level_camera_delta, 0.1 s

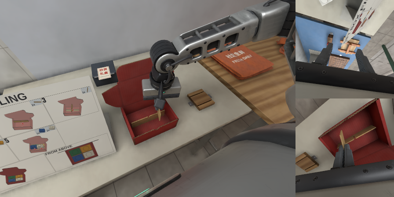R 40 396 274, 0 100 0, -99 0 -11, 2. L -490 169 181, -30 94 -16, 47 0 -88, 60. Base. Head -26 52. Camera 527, 0 79 62, 100 0 0

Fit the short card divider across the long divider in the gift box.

R481503493500474500498 L500500500 B500500500
